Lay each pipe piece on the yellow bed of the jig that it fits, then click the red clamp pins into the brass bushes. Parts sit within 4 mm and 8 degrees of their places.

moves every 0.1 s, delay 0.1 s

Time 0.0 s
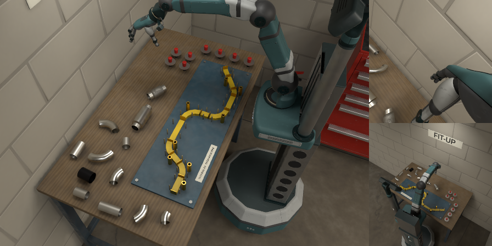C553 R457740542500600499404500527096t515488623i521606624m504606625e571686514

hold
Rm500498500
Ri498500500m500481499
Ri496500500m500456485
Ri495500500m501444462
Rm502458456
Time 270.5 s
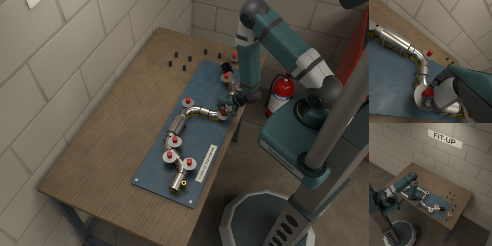C553 R547808497500600500432500573008t516530624i516561626m507545563e559668490

R501498500
hold
Rt500511497i501487496
R500499500t500504499i500496499
R500500500t500499500i500501500
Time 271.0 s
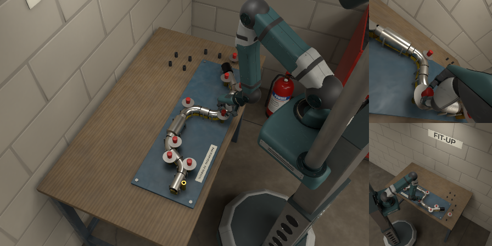C553 R547808497500600500432500573008t516530624i516561626m507545563e559668490

Rt500497500i500503500
Rt500495500i500505500
Rt500495500i500506500m500499505
Rt499498500i499504500m500499504
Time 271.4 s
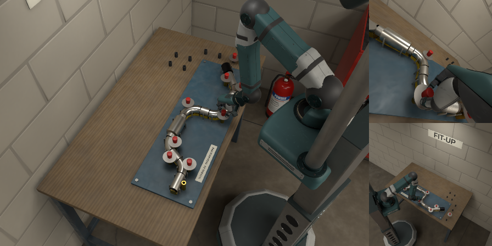C553 R547808497500600500432500573014t516526625i516566626m507545563e559668490

Rm500500506
Rm500500506
R500499500t499499500i500501500m500501504
R500496500m500500502
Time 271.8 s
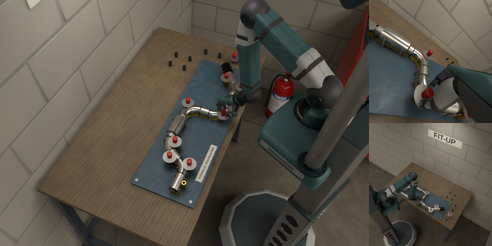C553 R547808497500600500432500573016t515525625i515569626m507544570e559668490

R500491500m500500502
R501482500t500499500
R501474501500501500500
R502473508500502500500m500500502
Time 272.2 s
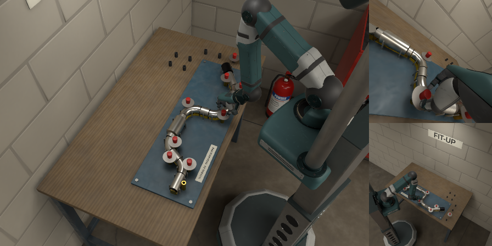C553 R547802497500600500432500573018t515524625i515570626m507544572e561661487

R504479517500504500500i500500499
R507488532500508500500
R510495545500510500500
R512499556500512500500
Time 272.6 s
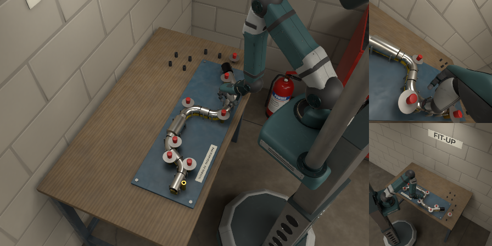C553 R548795504500600500436499577018t515524625i515569625m507544574e567654487

R514500563500513500500
R516500566500512500500
R516500568500511500500
R517500568500510500500
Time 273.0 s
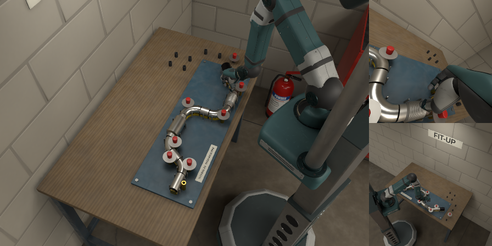C553 R553795529500600500451500587018t515524625i515570625m507544574e577655495

R517500567501509500500
R517499566501508500500
R516500566501508500500
R516500567500507500500
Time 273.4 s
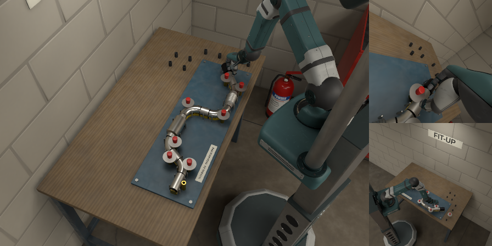C553 R560795560500600500464500593018t515524625i515570625m507544574e586662504

R516500567501507500500
R516499565501506500500
R515500561501505500500
R512503554501504500500
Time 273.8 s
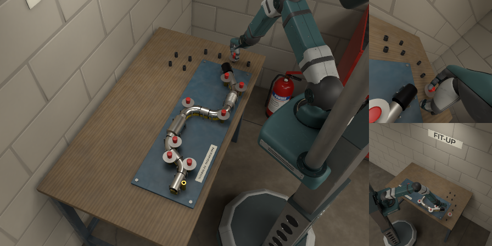C553 R566795587500600500473501596018t515524625i515570625m507544574e592673510

R510507544501504500500
R508513532
R506519522501502500500
R503522513
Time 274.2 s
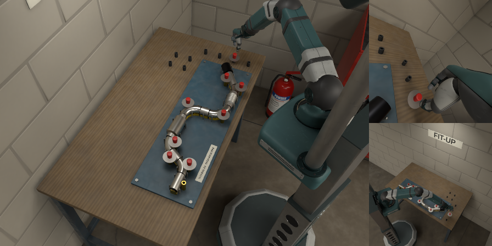C553 R570798604500600500478500598018t515524625i515570625m507544574e594687514

R501521506
R500515502
R500508501
hold
